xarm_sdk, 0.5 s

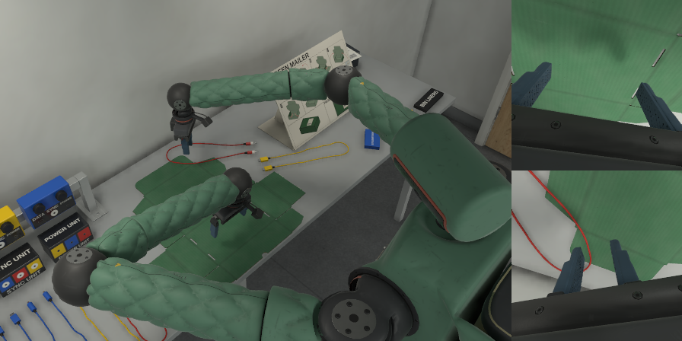R 967 -77 116, -1 0 -100, -60 80 1, 35. L 655 27 71, 20 0 -98, 0 100 0, 110. Base. Camera -109 674 1296, 50 -50 -71, -71 -70 0
right.set_servo_cartesian([966.9, -77.2, 116.0, 179.6, -0.2, -142.8])
right.set_gripper_position(268)
left.set_servo_cartesian([655.2, 26.5, 71.2, 180.0, 11.6, -179.8])
left.set_gripper_position(850)
base.move(0.0, 0.0, 0.0)

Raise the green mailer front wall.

right.set_servo_cartesian([1001.0, -84.6, 35.4, 180.2, 0.3, -139.0])
left.set_servo_cartesian([655.6, 18.8, 17.5, 180.1, 12.3, -180.0])
base.move(0.0, 0.1, 0.0)
